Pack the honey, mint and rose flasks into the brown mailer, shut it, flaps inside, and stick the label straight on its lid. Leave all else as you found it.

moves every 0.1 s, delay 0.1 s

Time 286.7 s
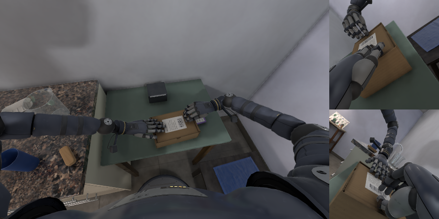C556 R535644333437576483427435479010t517540621i521565625m504565626r487566622l473568609e615592288 L478658314527596503407527475031t556396574i527356596m504345600r482354596l460377585e385570283 E494556

L473496495
L481494497m500504505e488492485
L489494499r500500501
R501517499 L496496500m500502502r500499499
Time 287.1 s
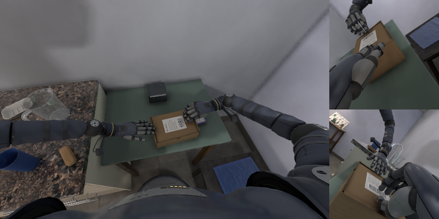C556 R535644333437576483427435479011t517539622i521565625m504565626r487566622l473568609e616592288 L467656311527596503407527475029t556396574i527356596m504348604r482356599l460377585e378567274 E494556

Lm500500499
Lm500497497
Lm500497496
L500501503
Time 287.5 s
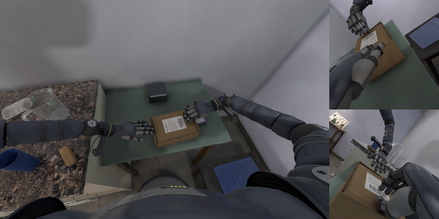C556 R535644333437576483427435479010t517539622i521565625m504565626r487566622l473568609e615592288 L465655310527596502407526475029t556396574i527356596m504348604r482355598l460377585e377566273 E494556

hold
R501515499 L504500503m500501500
R501509499 L511497504m500501500
R502501499 L521494506m500496495
